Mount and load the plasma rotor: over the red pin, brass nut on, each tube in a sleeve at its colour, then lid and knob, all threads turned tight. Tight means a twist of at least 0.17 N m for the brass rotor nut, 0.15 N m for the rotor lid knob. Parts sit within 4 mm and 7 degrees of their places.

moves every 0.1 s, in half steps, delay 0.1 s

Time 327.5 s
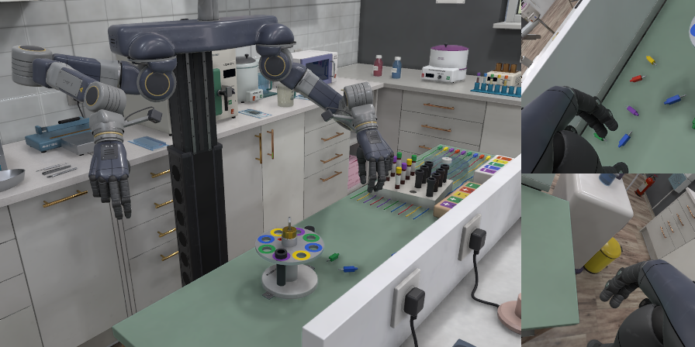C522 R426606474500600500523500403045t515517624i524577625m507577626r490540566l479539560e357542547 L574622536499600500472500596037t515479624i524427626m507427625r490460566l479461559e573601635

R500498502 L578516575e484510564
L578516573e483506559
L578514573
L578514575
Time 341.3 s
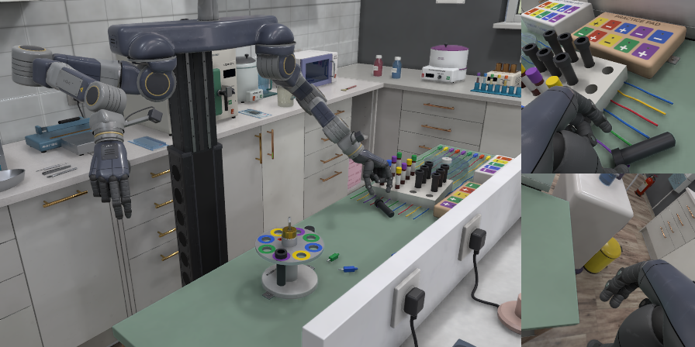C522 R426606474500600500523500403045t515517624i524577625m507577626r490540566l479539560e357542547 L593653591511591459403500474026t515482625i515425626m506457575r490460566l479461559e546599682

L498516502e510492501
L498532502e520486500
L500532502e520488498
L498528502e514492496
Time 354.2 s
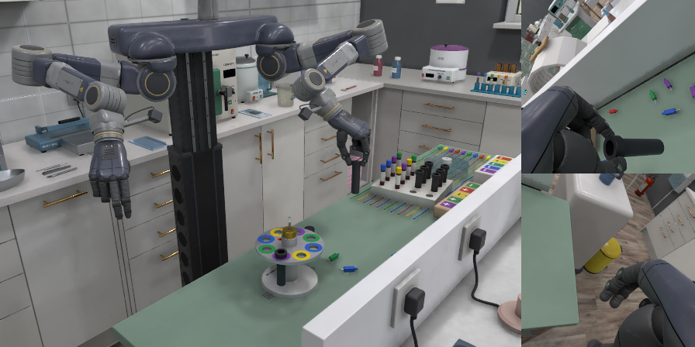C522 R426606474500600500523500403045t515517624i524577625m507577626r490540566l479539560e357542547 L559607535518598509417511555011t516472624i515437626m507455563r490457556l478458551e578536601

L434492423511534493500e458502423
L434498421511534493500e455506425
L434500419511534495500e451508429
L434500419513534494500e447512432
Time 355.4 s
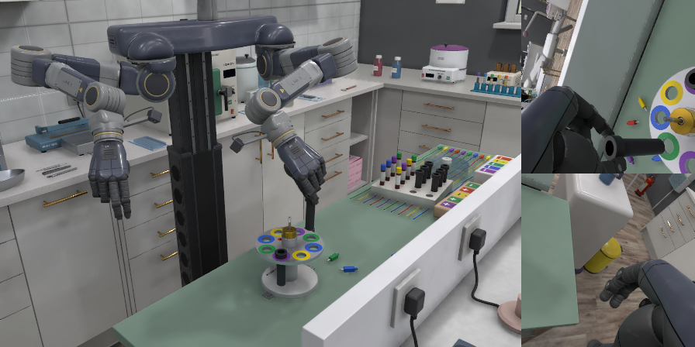C522 R426606474500600500523500403045t515517624i524577625m507577626r490540566l479539560e357542547 L528615496536592517460499591012t515473624i515437626m507455563r490457556l478458551e552546568

L500504504498500500500
hold
L500498504
hold
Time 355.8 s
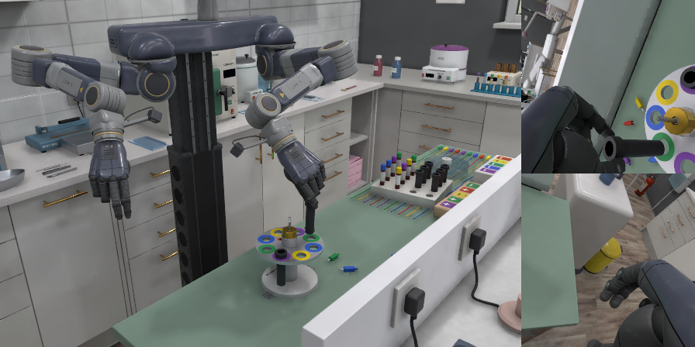C522 R426606474500600500523500403045t515517624i524577625m507577626r490540566l479539560e357542547 L528615496536592516460500592012t514473624i515437626m507455562r490457556l478458551e552546568

hold
L502498504
Lt502486497
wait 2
L504510501
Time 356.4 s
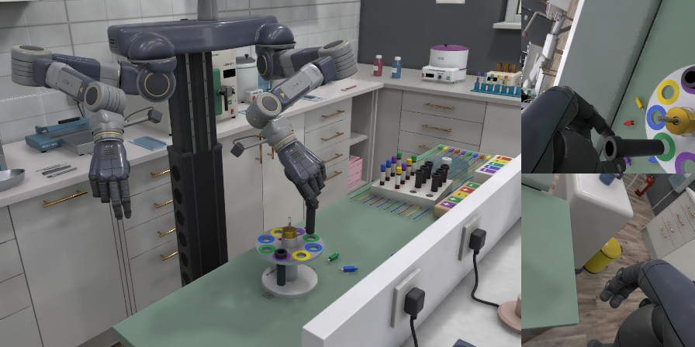C522 R426606474500600500523500403045t515517624i524577625m507577626r490540566l479539560e357542547 L528615496535592516460500591012t515473625i515437626m507455562r490457556l478458551e552546568

L506524501
L504532501e495516495
L500538502e493514495
L499550504
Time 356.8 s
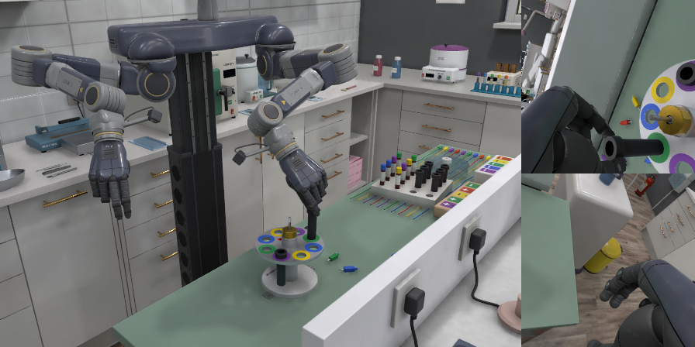C522 R426606474500600500523500403045t515517624i524577625m507577626r490540566l479539560e357542547 L529623496535592516459499591012t515473625i515437626m507455562r490457556l478458551e551549567

L499560504
L499552504
L500538504t501490497i502511497
L500520504t500497499i500504499
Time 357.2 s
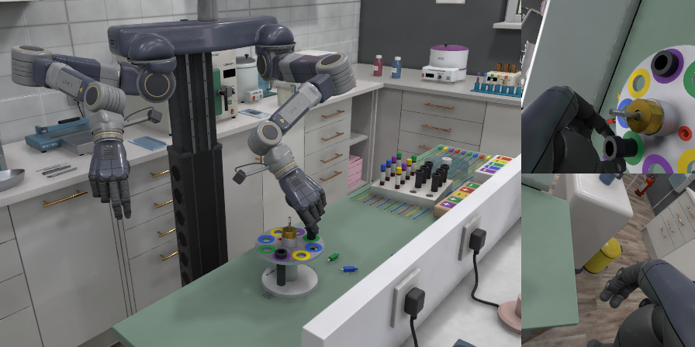C522 R426606474500600500523500403045t515517624i524577625m507577626r490540566l479539560e357542547 L529634496535592516460499591012t515473625i515437626m507455562r490457556l478458551e550556566

L500506504t500501500i500499500
Lt500502500i500498500
Lt500503500i500497500
Lt500504500i500496500
Lt500504500i500494500m500501505r500502503l500502504
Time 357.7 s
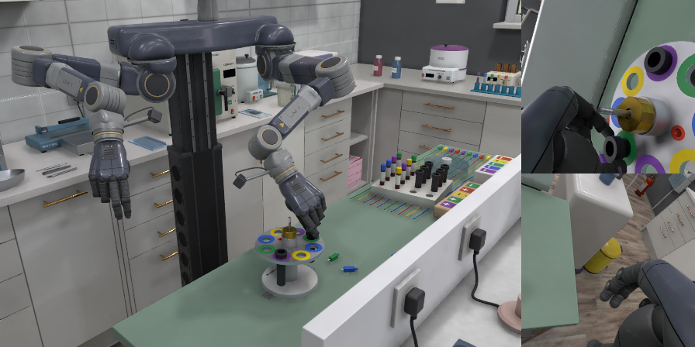C522 R426606474500600500523500403045t515517624i524577625m507577626r490540566l479539560e357542547 L529635496535592516460500591016t515476625i515434626m507455562r490457556l478458551e550557566

Lt500501500m500501506r500501503l500501503
L502492504498500502500m500499507r500502506l501502506
L502470504493500511500m499500506r500501503l501500503e522482513
L502446504491500521500m499500505l500500503e540468527
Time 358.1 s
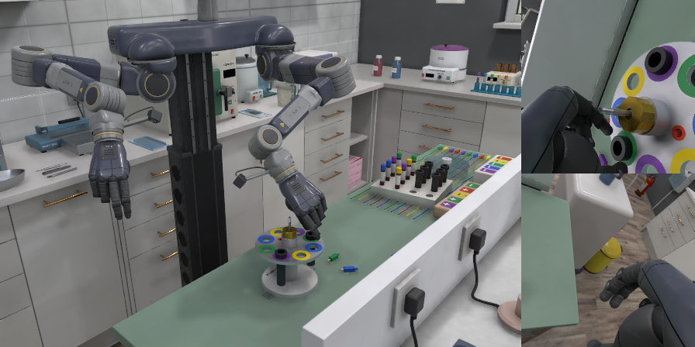C522 R426606474500600500523500403045t515517624i524577625m507577626r490540566l479539560e357542547 L529634496534593515460500591021t515478625i515428626m507456569r490459561l478460556e553555567

L505430505488500530500i500501500m500500502r500500502l500500502e551468538
L507424507486500532500m500500502e556472547
L507428505486500530500r500500502e546476543
L503440506489500526500r500500502l500500501
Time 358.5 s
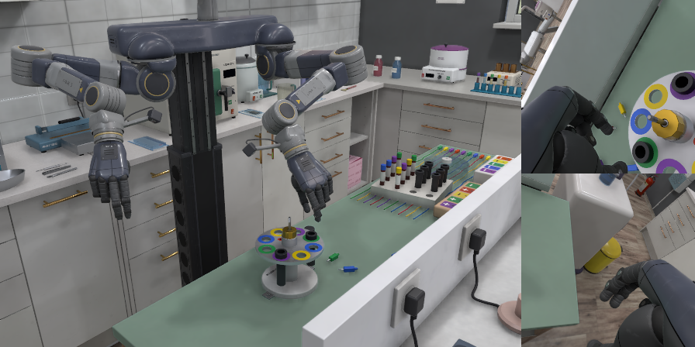C522 R426606474500600500523500403045t515517624i524577625m507577626r490540566l479539560e357542547 L529619496513599506460500591020t515478625i515429626m506456573r490459563l478460558e564548577

L500454504492500519500m500500501
L502470504494500513500r500500502
L502486504r500501501l501501501
hold
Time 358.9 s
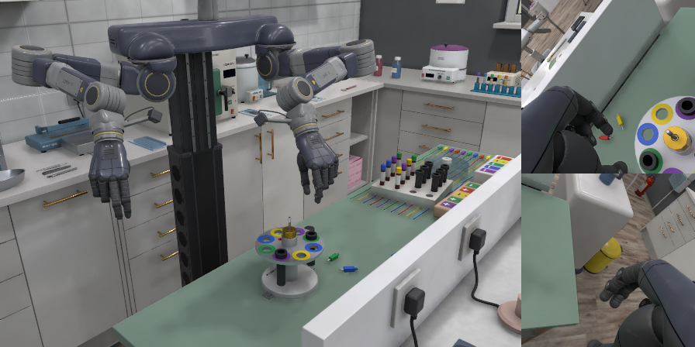C522 R426606474500600500523500403045t515517624i524577625m507577626r490540566l479539560e357542547 L529610496500600499460500592020t515478625i515429626m506456574r490459565l478460559e568547582

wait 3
Li500499500
Lt500505501i500493501m500500507
Lt500516502i502483502m499496525
Lt500527500i505473500m498472545
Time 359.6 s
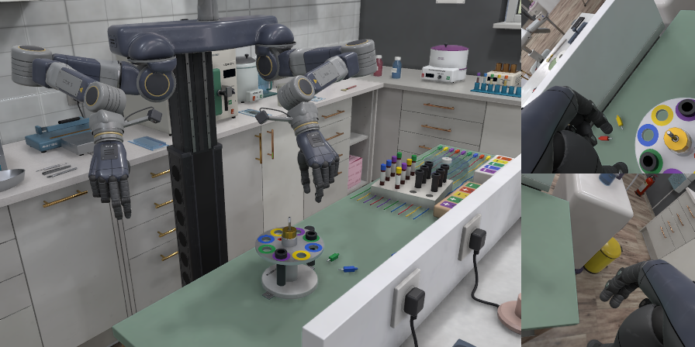C522 R426606474500600500523500403045t515517624i524577625m507577626r490540566l479539560e357542547 L529610496500600500460500591029t515483626i516421627m506457584r490460566l479461560e568547582

Lt500528497i508474497m499445542
Lt500520497m501447524
Li504493498m502464506
Lm502484499
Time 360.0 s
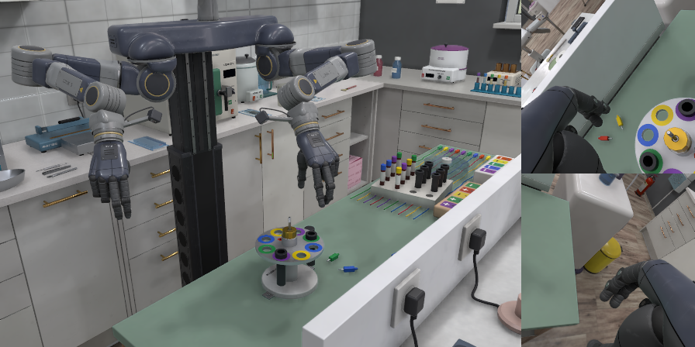C522 R426606474500600500523500403045t515517624i524577625m507577626r490540566l479539560e357542547 L529610496500600500460500591096t515512623i523398625m506400626r490460566l479461560e568547582

hold
hold
L519502524t500491501i500508501m500508500
L540506549500502500500t500483502i500512501m500513501e536498546
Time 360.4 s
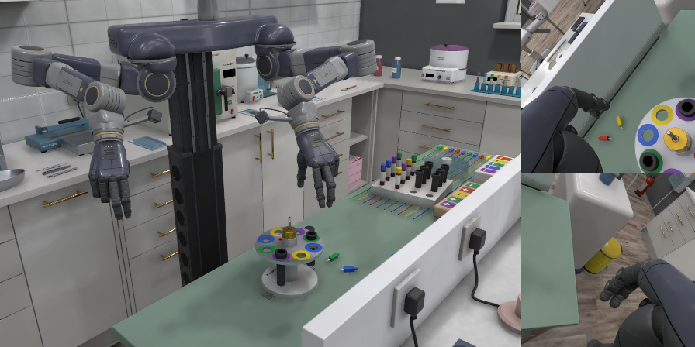C522 R426606474500600500523500403045t515517624i524577625m507577626r490540566l479539560e357542547 L530610498500600500460500591096t515510623i524397625m507395625r490460566l479461560e570547583

L557510568t500484501i500513500m500513500e547494567
L566512575500502500500t500487500i500511500m500512500e548496579
L568512578500502500500t500488500i500511500m500512500e545500587
L566512579500504500500t500486500i500512500m500512500e540504592
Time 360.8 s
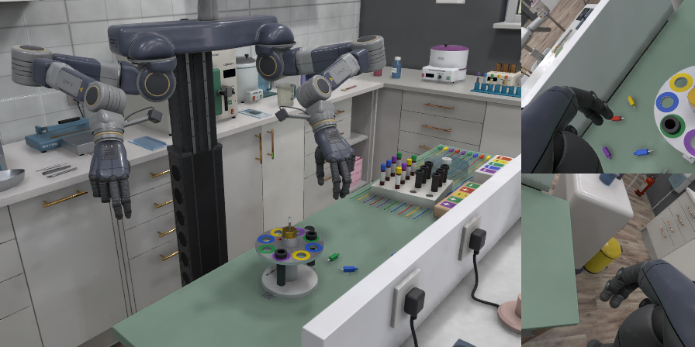C522 R426606474500600500523500403045t515517624i524577625m507577626r490540566l479539560e357542547 L544613513500600499461501592063t515491624i524413626m507413625r490460566l479461560e580546601

L566514577t500488500i500511500m500512500e532498595
L566514577t501500500i500500499m500501500
L566514579502502500500t501497500i500502500m500503500r500500499l500500499
L566512579500504500500t500499500i500504500m500504500r499500500l500499500e508500600
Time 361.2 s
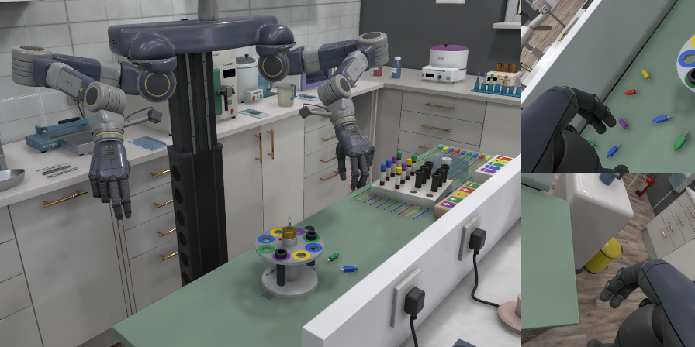C522 R426606474500600500523500403045t515517624i524577625m507577626r490540566l479539560e357542547 L559616530500600500463500593048t515483625i524420625m507420625r490460566l479461560e586547623

L568512578t500497500i500505500e500494599
L568514578500502500500t500498500i500505500m500505500r500500501e494494597
L566514577t500496500i500501500m500501500e487496592
L566514577502502502500t500499500i500502500m500501500l500501500e480494585
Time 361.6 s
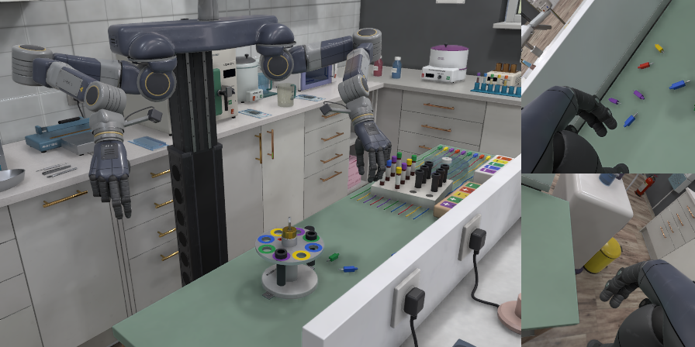C522 R426606474500600500523500403045t515517624i524577625m507577626r490540566l479539560e357542547 L574619547500600499465501594038t515479625i524426625m506427625r490460566l479460560e585546646

L566512577500504500500t500496499i500502500m500503499r500500499e476494580
L568512576t500501500i500501500m500501500r500499500e473496574
L568514578500502500500r500499500e470500570
L566514579e470510564
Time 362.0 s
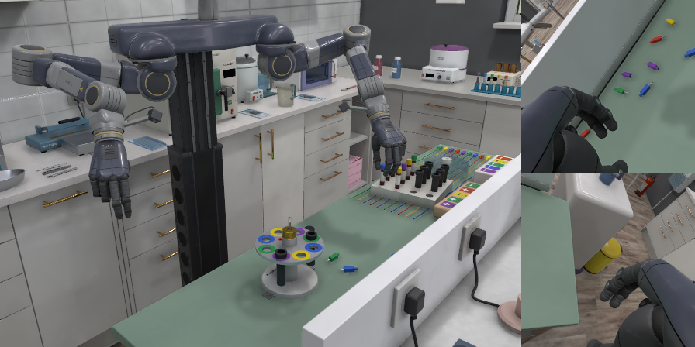C522 R426606474500600500523500403045t515517624i524577625m507577626r490540566l479539560e357542547 L590623564500600499466501594035t515478624i524428625m506428625r490459566l478461560e579545663

L566512577502504500500e471522558
L566512577r500501500e470534554
L566514577500504500500e470540550
L566514577
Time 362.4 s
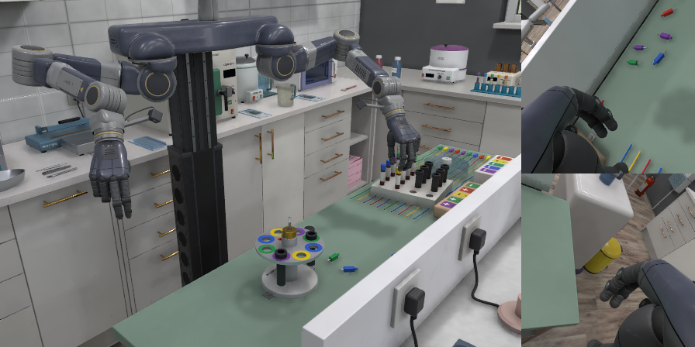C522 R426606474500600500523500403045t515517624i524577625m507577626r490540566l479539560e357542547 L605626581499600500468500595036t515479624i524428625m507428625r490460566l478461560e572552676

L566512577500504498500
L566514577e477544525
L566514577e486534514
L563514573502504500500e491530507
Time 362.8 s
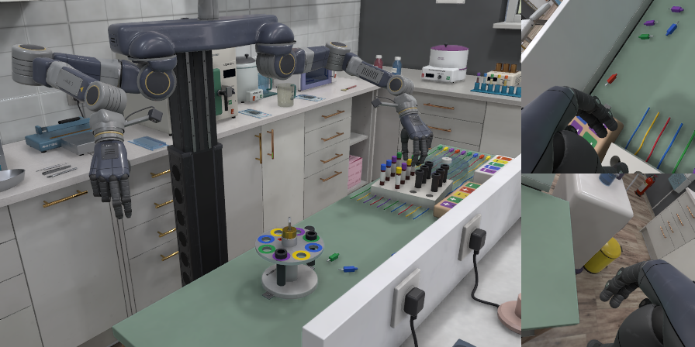C522 R426606474500600500523500403045t515517624i524577625m507577626r490540566l479539560e357542547 L620629598500600499470501595036t515479624i524427625m507428625r490460566l478461560e567562682

L554520564e496532500
L542528549e501530494
L524534529e501524494
L507532511
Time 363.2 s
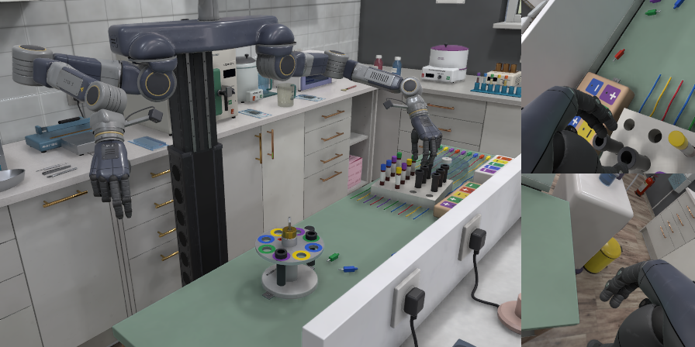C522 R426606474500600500523500403045t515517624i524577625m507577626r490540566l479539560e357542547 L630635609499600500472500596036t515479624i524427625m507428625r490460566l478461560e566568682

L500518504500500498500
L498504502
hold
hold
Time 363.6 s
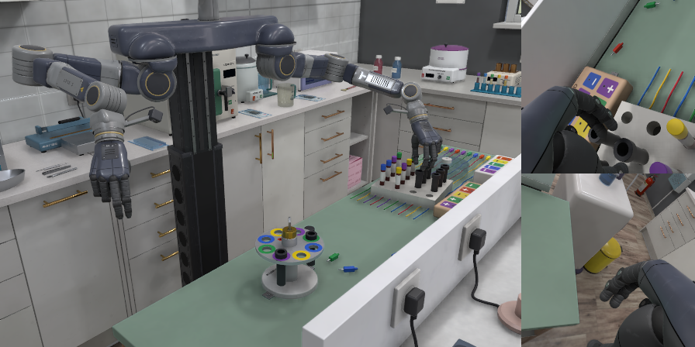C522 R426606474500600500523500403045t515517624i524577625m507577626r490540566l479539560e357542547 L630638609500600500472500596036t515479624i524427625m507428625r490460566l478461560e566570682

hold
hold
L496498499
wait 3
L498514500
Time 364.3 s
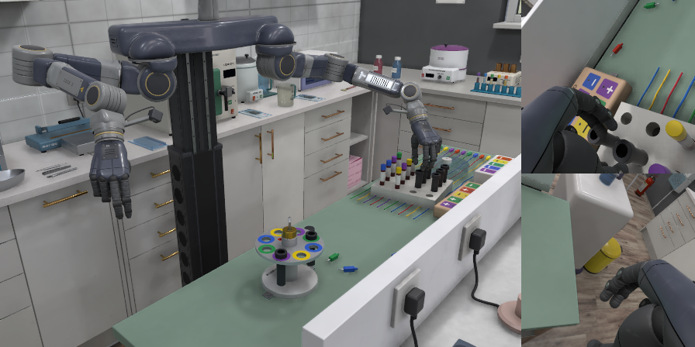C522 R426606474500600500523500403045t515517624i524577625m507577626r490540566l479539560e357542547 L630638609500600500472500596036t515479624i524427625m507428625r490460566l478461560e566570682

L496528500t500495500i500504500m500504500
L498528502i500505500m500505500
L500522502t500495500m500505500
L498512500t500495500i500505500m500505500
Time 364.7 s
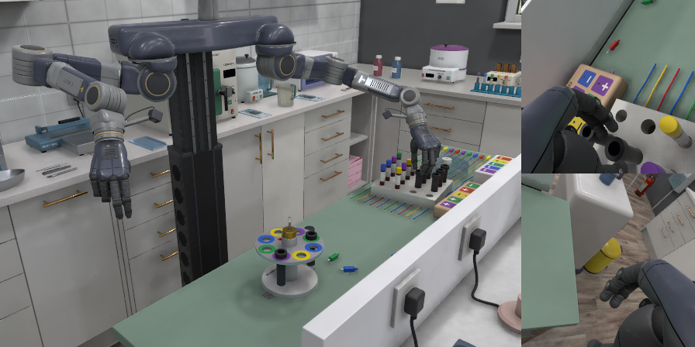C522 R426606474500600500523500403045t515517624i524577625m507577626r490540566l479539560e357542547 L629643609500600500472500596029t515475625i524431625m506432625r490460566l478461560e566574681

Lt500496500i500505500m500505500
Lt500495500i500505500m500505500
Lt499500500i500505500m500500499
L498494502t500497499i500501500m500502499
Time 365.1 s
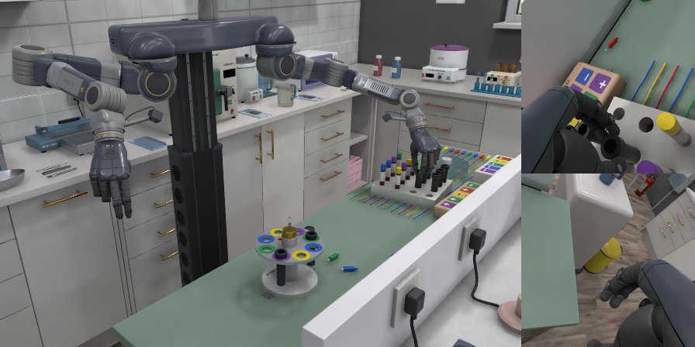C522 R426606474500600500523500403045t515517624i524577625m507577626r490540566l479539560e357542547 L629644609500600500472500596022t515473625i524436626m507435626r490460566l478461560e566574681

L498468502t500492498i499502499m500503499r500499499l501499499e504476503
L496442499t501487497i499503499m500505499r500500497l501500497e505458507
L473440479500502500500t501491498
L446452454500504500500t501491498r500500497l501500497
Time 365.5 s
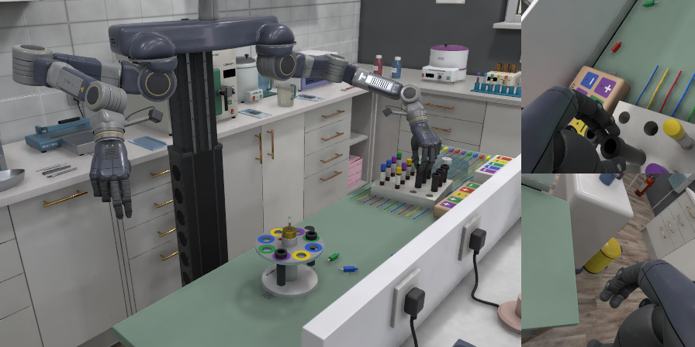C522 R426606474500600500523500403045t515517624i524577625m507577626r490540566l479539560e357542547 L629636608500600500472500596021t515471624i524436626m507435626r490460564l479461558e566567682

L430468440500506500500i499505499m499506498r500500497l501499497e500470504
L423482435500506500500r500500497e508466497
L423486431500506500500e513466490
L423486431500506500500r500500497l500500498e520468479
